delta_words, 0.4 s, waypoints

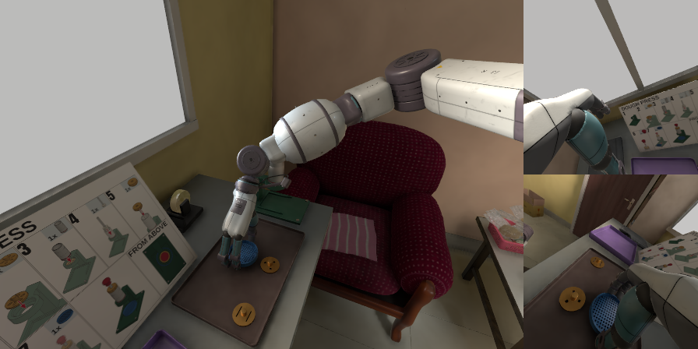R -60 550 475, 0 100 0, -46 0 -89, 79, tips 21 6 154, 34 106 155, 9 105 154. L -277 81 95, 0 100 0, 99 0 -14, 119, tips 22 14 152, 30 -130 154, 6 -130 154. Camera 584, -1 53 85, 100 1 0

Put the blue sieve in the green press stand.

R right 38 up 63 away 18 ccw 1 tipleft 1 close 15t500511500i500494500m500494500 L right 1 near 1
